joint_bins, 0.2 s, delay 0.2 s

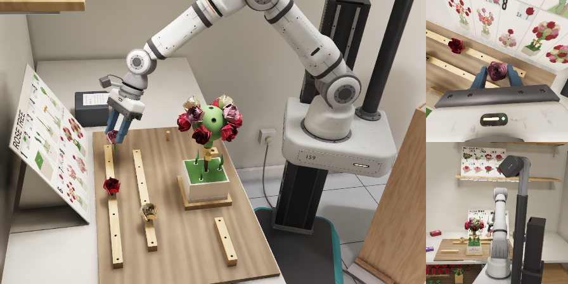R joints 72 40 91 32 31 -58, 322 -621 127, 37 -26 -89, -63 -77 -4, 45. Torso joints 487. Base. Camera 1344 -227 870, -82 -9 -57, -16 98 8

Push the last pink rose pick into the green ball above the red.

134 109 142 140 146 136 81 128 128 128 128
